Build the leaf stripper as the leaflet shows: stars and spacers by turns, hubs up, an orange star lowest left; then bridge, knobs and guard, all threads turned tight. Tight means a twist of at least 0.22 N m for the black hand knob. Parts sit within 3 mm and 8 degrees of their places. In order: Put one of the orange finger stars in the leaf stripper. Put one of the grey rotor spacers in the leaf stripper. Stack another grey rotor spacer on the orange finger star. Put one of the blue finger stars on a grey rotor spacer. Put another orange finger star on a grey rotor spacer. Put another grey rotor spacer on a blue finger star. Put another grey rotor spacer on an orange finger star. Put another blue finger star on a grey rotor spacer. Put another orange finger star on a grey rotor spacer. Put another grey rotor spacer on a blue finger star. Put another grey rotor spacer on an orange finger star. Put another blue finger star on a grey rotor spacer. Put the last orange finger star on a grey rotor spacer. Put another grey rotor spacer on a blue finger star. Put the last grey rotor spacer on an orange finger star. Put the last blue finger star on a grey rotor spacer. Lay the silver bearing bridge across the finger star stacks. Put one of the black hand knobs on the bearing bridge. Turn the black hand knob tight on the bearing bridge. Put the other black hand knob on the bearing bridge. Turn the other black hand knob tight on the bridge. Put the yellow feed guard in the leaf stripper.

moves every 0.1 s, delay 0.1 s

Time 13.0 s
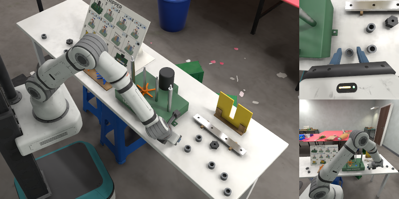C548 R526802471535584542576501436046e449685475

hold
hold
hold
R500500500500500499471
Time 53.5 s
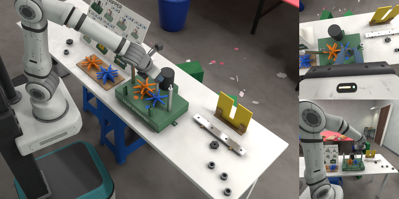C548 R508746510541584535566499425026e402658503

R501498518
hold
R500500501
hold
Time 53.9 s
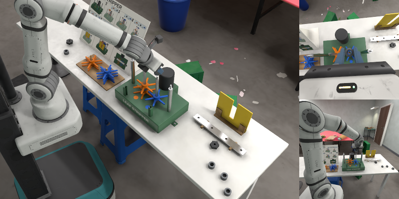C548 R508745517540584537568500427026e401658505

R501501500
R501503500
R501507500
R500511501
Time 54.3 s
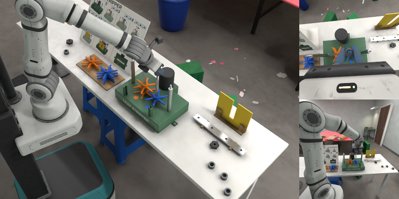C548 R508746517540584537568500427026e401658505

R500514500
R500516500
R500520500
R500527500
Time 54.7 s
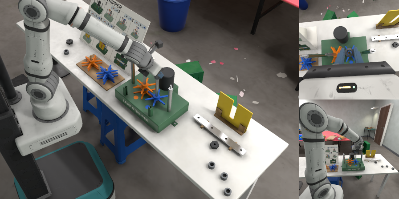C548 R508752517540584537569500427026e404658504

R500533500
R500540500
R500543500
R500542500
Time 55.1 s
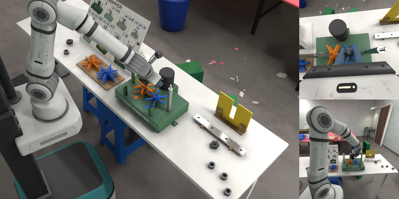C548 R508767517540584537569500427026e411660504

R499537500
R499525499
R500514499
R500505500
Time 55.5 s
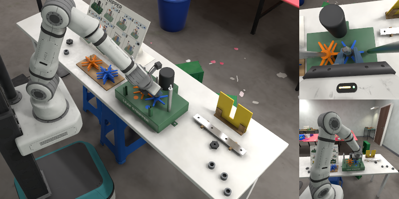C548 R508780517540584537568500427026e421663503

hold
hold
R500501500500500501510
R500501500500500501509
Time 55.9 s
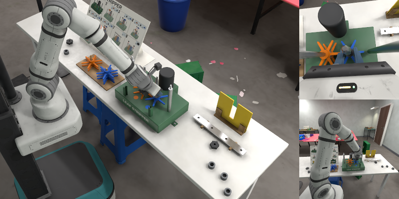C548 R508781517540584537568500427026e422663502

hold
R500500500500500500500
R500498500
R499493499
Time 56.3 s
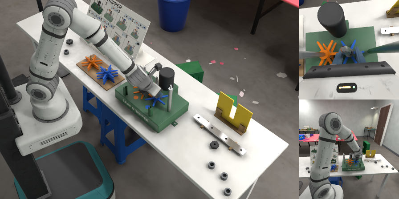C548 R508781517540584537568500427035e423664502

R497488496500501500500
R491486486500503500500
R486488473500506500500
R489490456500511500500
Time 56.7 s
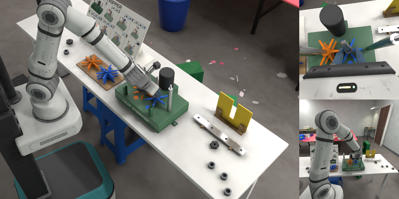C548 R506777513541584536566500425035e418662502

R498491443500514500500
R511495436500515500500
R523499435500516500500
R533504438500515500500
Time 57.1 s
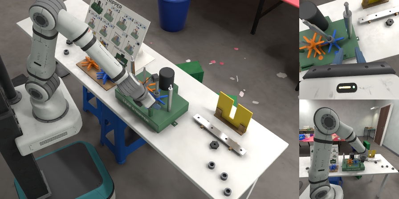C548 R507774490547584528551500414035e414661497

R539507441499514500500
R544510445499513500500
R547513449499512500511
R550516453500510500500
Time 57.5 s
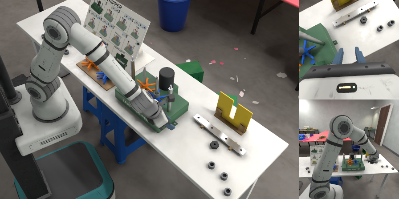C548 R523776466551584518533500406035e427667488

R552518456500509500500
R554521460499508500500
R555523464499506499500
R554525470499505499500
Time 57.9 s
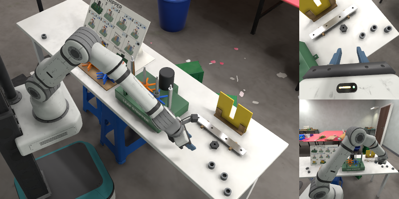C548 R541783451552584513523501403046e444679478

R551526475
R541522483500502500500
R529517490
R515508496500501499500
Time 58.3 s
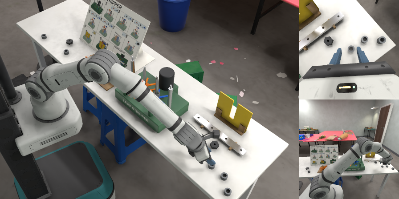C548 R563794439553584510518501402046e459697471

hold
R501500500
hold
R501502500
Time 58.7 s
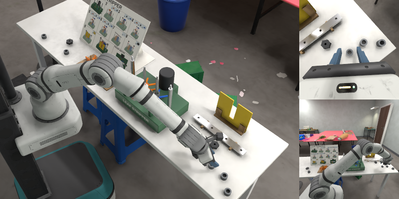C548 R565795439553584510517500401046e461701470

R500507500
R500515500
R500520500
R500520501
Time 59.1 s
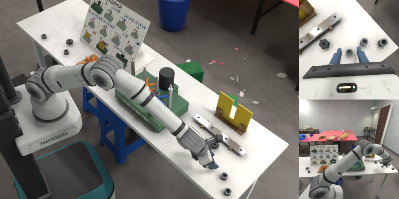C548 R565799439554584510517500401046e462702470

R500514501
R500509500
hold
R500501500
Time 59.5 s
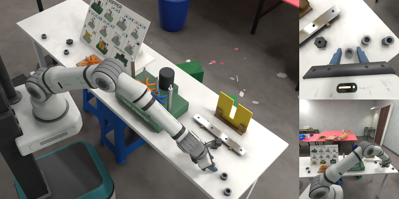C548 R565805439554584510517500401046e464705469

hold
R500500500500500500471
hold
hold
hold
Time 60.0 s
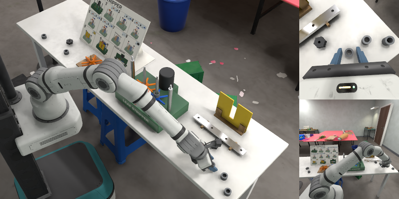C548 R565805439554584510517500401039e464705469

hold
hold
hold
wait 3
R499489500
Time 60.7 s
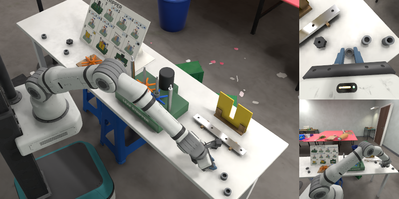C548 R565805439554584510517500401027e464705469

R497476502
R487461510500499500500
R477454518
R467452527500498500500
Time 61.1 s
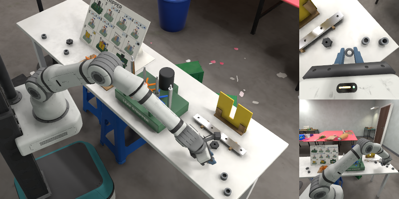C548 R562794441554584510518500402027e461699471

R461455533500497500500
R457459537500496501500
R456462539500496501500
R456465542500495501500
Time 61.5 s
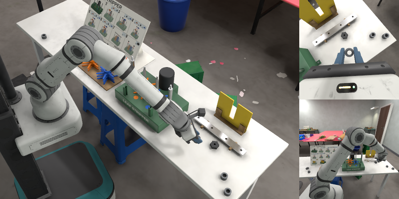C548 R546776455553584512522500402027e445680480

R456467544500494500500
R456469546500493500500
R457471548501493501500
R458473551501492501500
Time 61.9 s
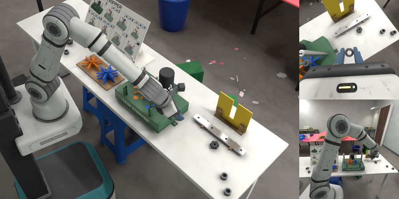C548 R528762473553584515529499404027e426666491

R459475553501491501500
R460477555500489501500
R463480557500487501500
R465482560501486500500
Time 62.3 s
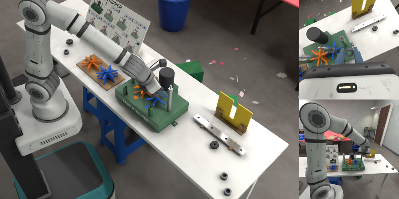C548 R511752494550584522542499409027e405659501

R468485562501485500500
R472488562500484500500
R477492560500484501500
R485495549501487501500
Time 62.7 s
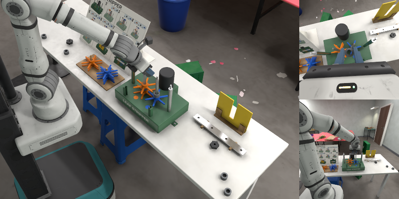C548 R498747519544584532560499420027e390657506

R491497535501490501500
R496499518
R499500507
hold
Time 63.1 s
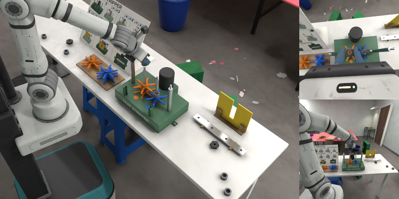C548 R494746531539584537568500427027e387657506

hold
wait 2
R500503500500500499500
R501507500
R500511500
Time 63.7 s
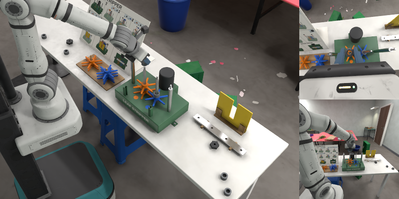C548 R494746532539584537568500427027e388657506

R500514500
R500517500
R500519500
R500524500
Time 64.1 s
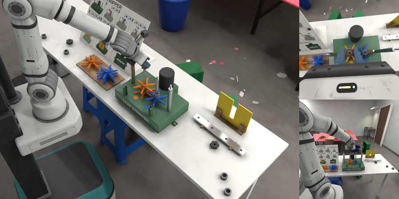C548 R495752532540584537568500427027e390657506

R500528500
R500533500
R500535499
R500534499
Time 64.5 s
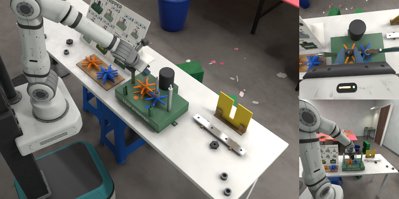C548 R495763532540584537568500427027e398657507

R500530500
R500521500
R499512500
R499505500
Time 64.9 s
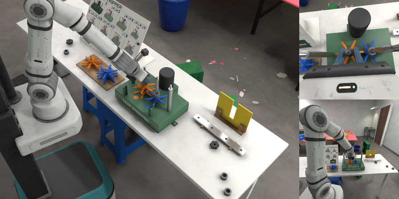C548 R495775532540584537568500427027e407659507

hold
hold
R500500500500500500510
R500500500500500500508
hold
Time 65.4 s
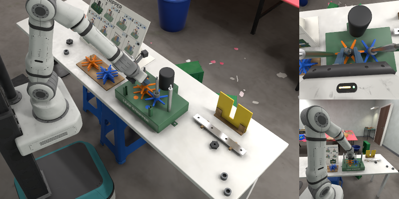C548 R494776531540584537568500427027e408659507

hold
R500499500
R499493499500499500500
R496487497500498500500
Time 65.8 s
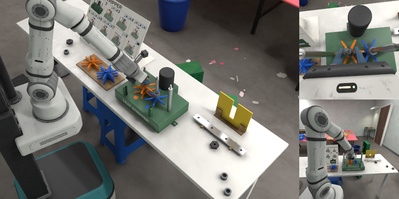C548 R494776531540584537568500427035e408659507

R485483490500492500500
R473483484500484500500
R461484484500473500500
R454486490500465501500
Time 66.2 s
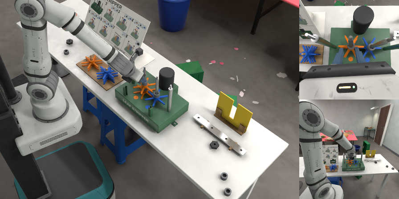C548 R487770527534584543579499439035e400658506

R454492499500460501500
R457497506500459501500
R463502511500458501500
R467504514500458501500
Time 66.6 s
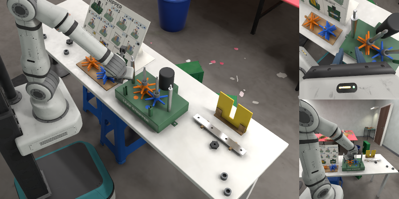C548 R469767527506584554599500490035e395657505

R472506517500458501500
R474507518500459500513
R478507518501459500500
R480507517501459501500
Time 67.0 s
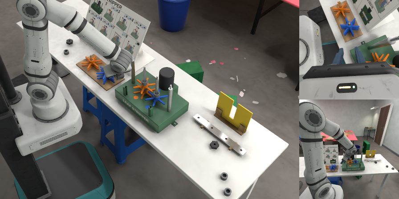C548 R457769533475584548588500547035e402658506

R482509517500459501500
R484509518500460500500
R485509518500460500500
R487509518500460500500
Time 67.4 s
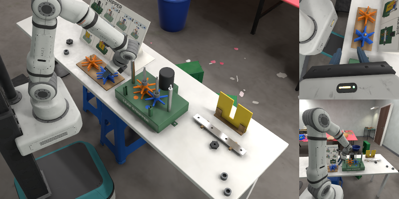C548 R450773541452584526547500588048e411660511

R490510520500460500500
R491510521500460500500
R493511523500460500500
R494512525500460500500
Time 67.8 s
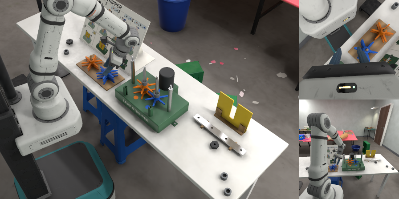C548 R446777549446584495491501600048e417663521

R496513528500461501500
R498513530501464501500
R500511527501472500500
R500508521501481499500
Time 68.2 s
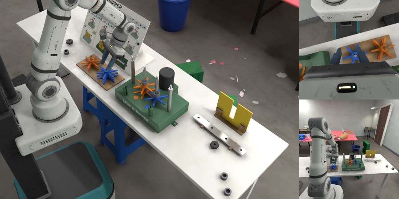C548 R444781559454584470445500584048e420667535

R501504512500490500500
R501502504500497500500
hold
hold
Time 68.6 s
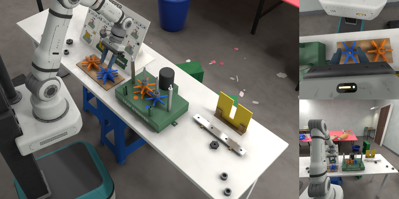C548 R445784565461584462431500572048e421669541

hold
hold
R499507500
R499515501
R500521501
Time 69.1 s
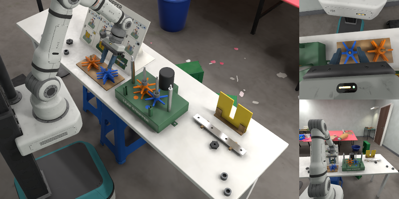C548 R444785565461584463431500573048e421669541

R500520500
R500515499
R500509500
R500504500
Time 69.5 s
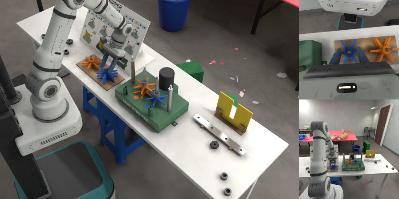C548 R444793565460584462431500573048e425673545

hold
hold
R500500500500500500471
hold
hold
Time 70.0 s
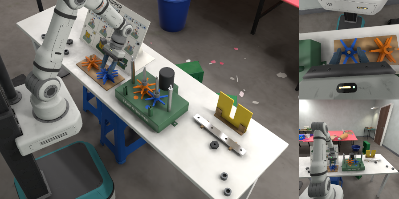C548 R444794565461584463431500573048e425673545

hold
hold
hold
hold
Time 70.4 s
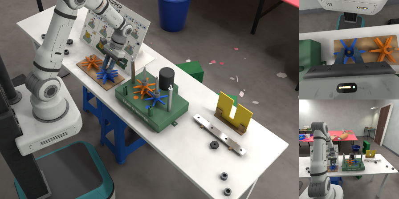C548 R444794565460584462431500573027e425673545

hold
R500488500
R500475500500501500500
R501457499500506500500
R503446498500514500500
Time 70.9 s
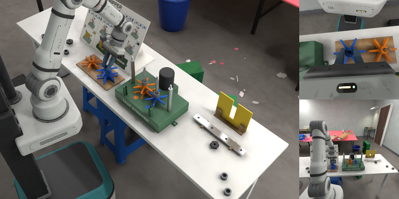C548 R444787565460584463432500574027e423671543

R507441494500526500500
R512444490500535500500
R516452487500540501500
R519460487500542501500
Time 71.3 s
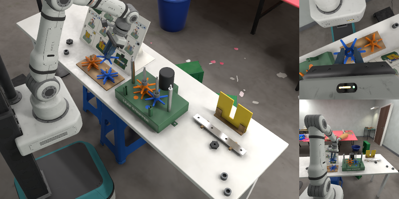C548 R448764562450584481465500594027e416664529

R520468486500542501500
R521472485500541500500
R523475485500541500500
R524477485500541500500
